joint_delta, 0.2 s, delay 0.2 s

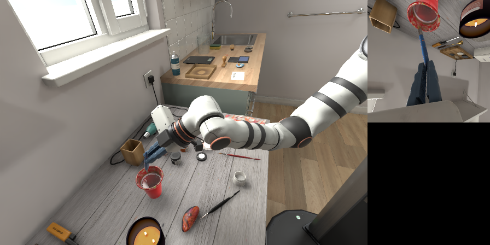R joints 35 8 82 -7 -69 -14, 629 -323 986, 72 -26 -64, -4 91 -40, 7. Torso joints 794. Camera 632 22 1345, -25 -76 -60, -92 38 -9

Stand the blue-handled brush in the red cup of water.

R451495437487611528493
